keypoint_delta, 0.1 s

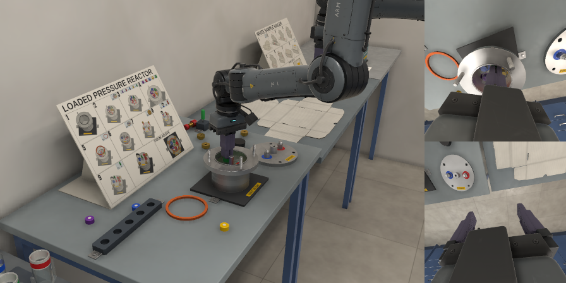R 359 410 1454, 0 100 0, 47 0 88, 94. L 48 596 1178, 0 100 0, 86 0 52, 3. Base. Camera 1510, 0 43 90, 100 -1 0

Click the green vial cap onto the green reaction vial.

R500500500 L499507500504500502496500498 B500500500
